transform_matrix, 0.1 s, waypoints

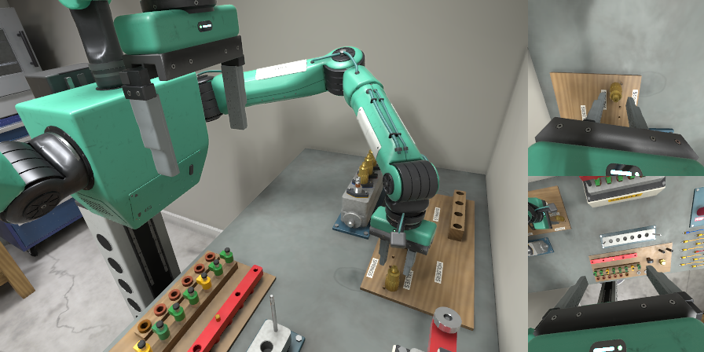R 464 -188 474, 0 0 -100, 0 -100 0, 110. L 653 106 84, 0 0 -100, -99 17 0, 39. Base. Camera 674 -411 592, -47 73 -50, 87 49 -9
right matrix: 1.000 0.000 -0.002 0.464 0.000 -1.000 0.001 -0.188 -0.002 -0.001 -1.000 0.474; gripper: 0.110
left matrix: -0.169 -0.986 -0.004 0.653 -0.986 0.169 0.002 0.106 -0.001 0.004 -1.000 0.084; gripper: 0.039
base: 0.000 0.000 0.000

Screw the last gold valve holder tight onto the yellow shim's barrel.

right matrix: 1.000 0.000 -0.001 0.465 0.000 -1.000 0.001 -0.187 -0.001 -0.001 -1.000 0.474
left matrix: -0.179 -0.984 -0.003 0.653 -0.984 0.179 0.002 0.106 -0.001 0.003 -1.000 0.042
base: 0.001 0.000 0.000
